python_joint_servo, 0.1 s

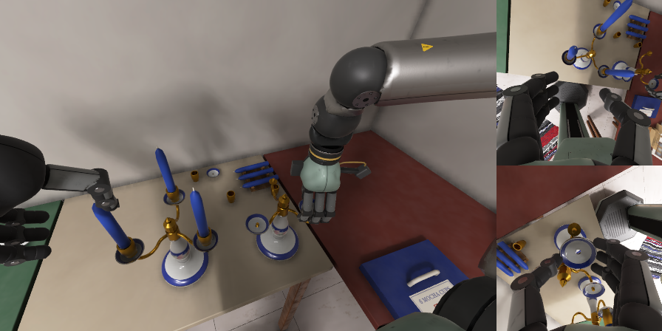R joints 144 55 -128 134 -76 27 2, 384 -272 215, -2 2 -100, -94 35 3, 51, tips 0 -35 145, 23 30 146, 0 33 147, -23 26 146. L joints 156 43 -95 136 -73 43 -70, 350 120 402, 32 -13 -94, 9 -98 17, 64, tips 0 42 145, 23 -40 147, 0 -40 147, -23 -40 147. Torso joints 685. Base. Camera 132 -29 620, 71 -25 -66, -34 -94 0
right.servo_j([2.508, 0.968, -2.239, 2.339, -1.323, 0.475, 0.040])
right.gripper.move(0.051)
right.move_thumb(0.000, -0.035, 0.145)
right.move_index(0.023, 0.030, 0.146)
right.move_middle(0.000, 0.033, 0.147)
right.move_ring(-0.023, 0.026, 0.146)
left.servo_j([2.729, 0.751, -1.657, 2.380, -1.277, 0.747, -1.228])
left.gripper.move(0.064)
left.move_thumb(0.000, 0.042, 0.145)
left.move_index(0.023, -0.040, 0.147)
left.move_middle(0.000, -0.040, 0.147)
left.move_ring(-0.023, -0.040, 0.147)
torso.move(0.685)
base.move(0.000, 0.000, 0.000)

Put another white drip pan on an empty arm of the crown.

right.servo_j([2.501, 0.965, -2.239, 2.336, -1.320, 0.471, 0.042])
right.gripper.move(0.036)
right.move_thumb(0.000, -0.027, 0.143)
right.move_index(0.023, 0.026, 0.145)
right.move_middle(0.000, 0.025, 0.145)
left.servo_j([2.728, 0.751, -1.658, 2.380, -1.277, 0.746, -1.229])
left.move_middle(0.000, -0.041, 0.147)
left.move_ring(-0.023, -0.039, 0.147)
